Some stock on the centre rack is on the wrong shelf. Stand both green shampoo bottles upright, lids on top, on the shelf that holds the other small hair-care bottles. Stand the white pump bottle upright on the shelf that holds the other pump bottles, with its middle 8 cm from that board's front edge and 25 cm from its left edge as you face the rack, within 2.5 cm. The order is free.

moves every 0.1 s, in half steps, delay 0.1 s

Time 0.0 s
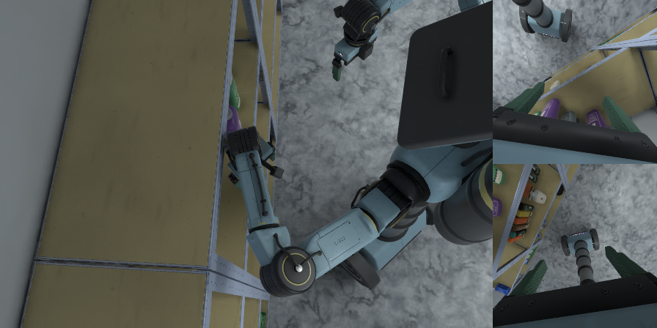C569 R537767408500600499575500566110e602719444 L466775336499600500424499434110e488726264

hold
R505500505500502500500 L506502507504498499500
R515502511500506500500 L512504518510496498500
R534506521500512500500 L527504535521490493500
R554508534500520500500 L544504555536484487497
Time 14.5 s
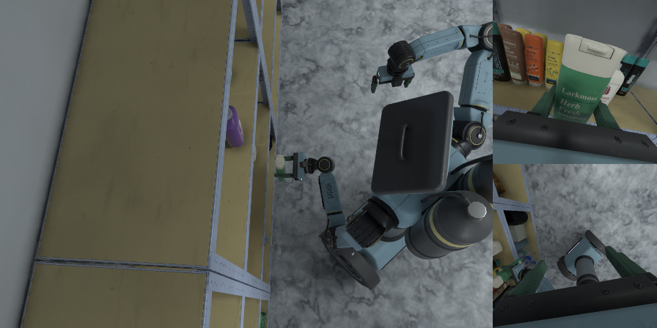C569 R583864440500600499599500512110e656820458 L470932390402520506506500600062e534930313

L494502491
R500500500 L483502480
L464504463
L446508449
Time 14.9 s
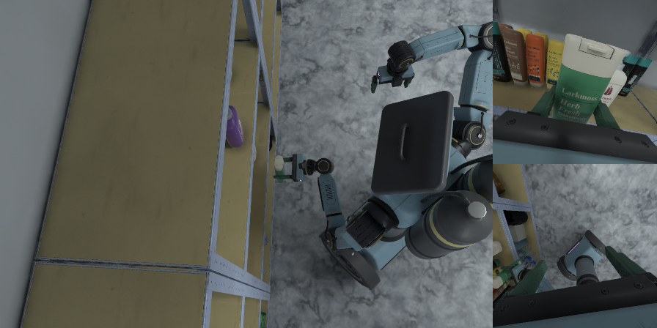C569 R583864440500600499599500512110e656820458 L468933387402521506506500600062e533930309

L428512450e460492452
L416512459e450488465
L408510479e451486485
L412510495
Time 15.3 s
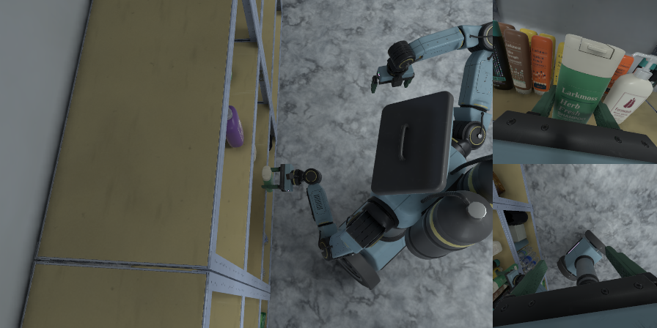C569 R583864440500600499599500512110e656820458 L454935377402520506506500600062e526929302

L431514502
L453518503
L472518503
L482516502
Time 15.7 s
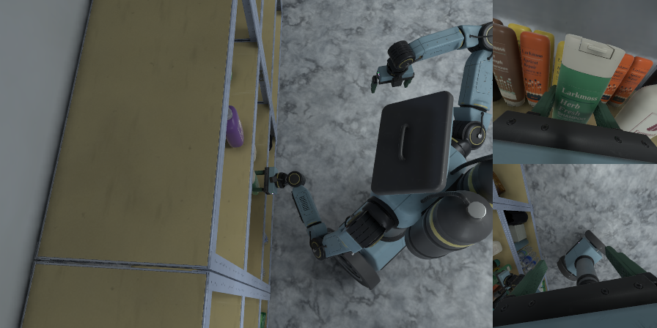C569 R583864440500600499599500512110e656820458 L437939377402520506506500600062e518926304

L492510500
L498502500
hold
hold
L500502500
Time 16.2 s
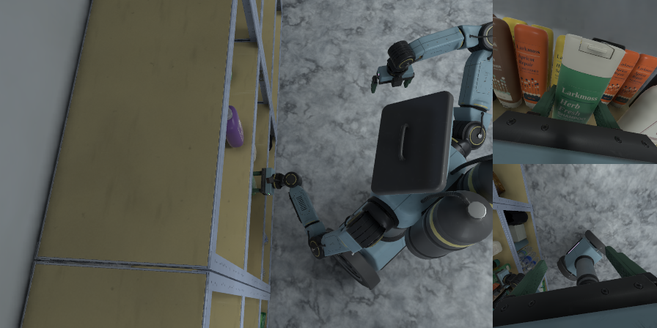C569 R583864440500600499599500512110e656820458 L435941377402521506506500600062e518926305

L500504500
L500506500
L502506501
L502506501
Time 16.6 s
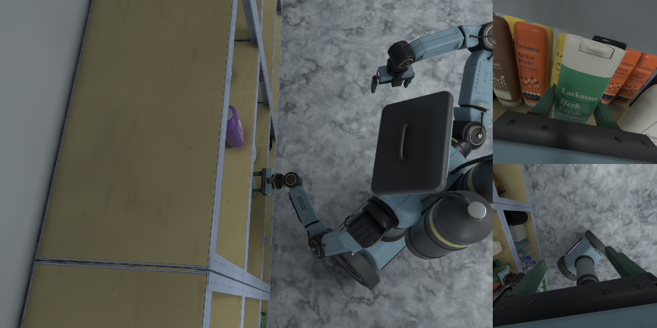C569 R583864440500600499599500512110e656820458 L435942377402520506506500600062e518926305

L500500500
hold
hold
hold
hold
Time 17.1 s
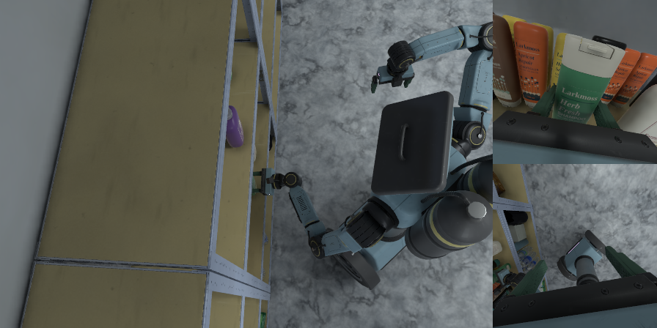C569 R583864440500600499599500512110e656820458 L435942377402520506506500600062e518926305

hold
L500500500500500500528
hold
hold
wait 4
